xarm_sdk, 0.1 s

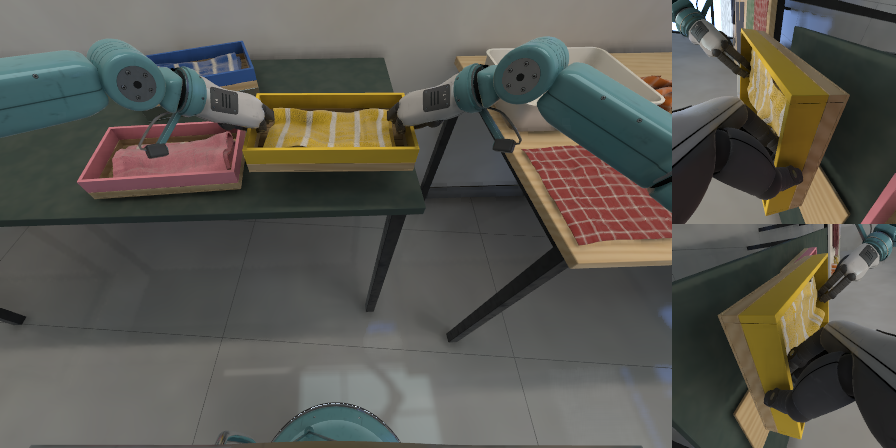R 660 -138 127, 64 2 -77, -3 100 0, 1, tips 17 38 124, 23 54 126, 5 54 125. L 653 158 127, 64 2 -77, -2 100 0, 1, tips 15 -37 124, 18 -53 125, 3 -54 125. Base. Head 0 55. Camera 185 0 468, 57 0 -82, 0 -100 0
right.set_servo_cartesian([659.7, -138.0, 126.9, -180.0, 39.8, -178.4])
right.set_gripper_position(11)
right.move_thumb(16.5, 37.7, 123.9)
right.move_index(23.4, 53.6, 126.0)
right.move_middle(4.5, 54.2, 124.9)
left.set_servo_cartesian([652.6, 157.7, 127.3, 179.9, 39.9, -178.8])
left.set_gripper_position(11)
left.move_thumb(14.8, -36.9, 123.9)
left.move_index(18.2, -52.9, 125.4)
left.move_middle(3.3, -53.5, 125.4)
base.move(0.0, 0.0, 0.0)
head.move(0.1, 54.9)

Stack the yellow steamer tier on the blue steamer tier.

right.set_servo_cartesian([655.7, -144.2, 145.9, -180.0, 39.8, -179.4])
right.set_gripper_position(0)
right.move_thumb(17.5, 60.9, 113.8)
right.move_index(20.0, 35.5, 117.5)
right.move_middle(4.2, 46.9, 121.2)
left.set_servo_cartesian([651.7, 152.6, 145.3, 179.9, 40.3, -179.3])
left.set_gripper_position(0)
left.move_thumb(18.4, -60.0, 113.8)
left.move_index(19.2, -35.6, 117.6)
left.move_middle(4.7, -44.2, 120.4)
base.move(0.1, 0.0, 0.0)
